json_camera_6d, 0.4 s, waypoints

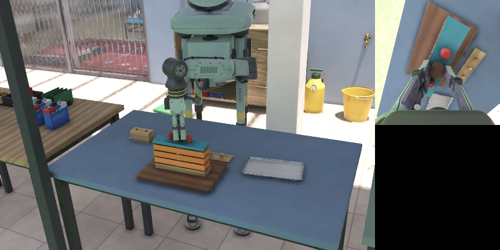R -28 28 1503, 6 91 41, 1 -42 91, 32. Base. Camera 826, -6 -91 -42
{"arm": {"position": [-0.028, 0.028, 1.503], "rotation": [-0.998, 0.049, 0.037, 0.013, -0.415, 0.910], "gripper": 0.032}, "base": [0.000, 0.000, 0.000]}

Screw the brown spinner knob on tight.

{"arm": {"position": [-0.029, 0.029, 1.504], "rotation": [-0.706, -0.255, 0.661, 0.706, -0.331, 0.627], "gripper": 0.024}, "base": [0.000, 0.000, 0.000]}
